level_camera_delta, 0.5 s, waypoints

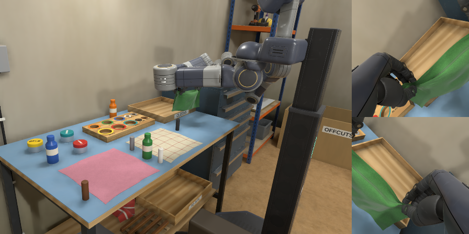R 153 324 1457, -16 98 11, -90 -19 40, 0, tips 17 40 124, 21 54 126, 4 51 125, -12 47 121, -28 49 110. L 48 323 1308, -16 98 11, 65 19 -74, 3, tips 15 -46 122, 21 -61 125, 4 -67 125, -13 -61 122, -27 -62 110. Base. Camera 501, 2 33 94, 100 -7 0

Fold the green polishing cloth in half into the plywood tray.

R456498540506500508500t504537479i498476488m501489493r500500500l500500500 L456498541506500508497t501496498i500504500m500499500r500499500l500500500
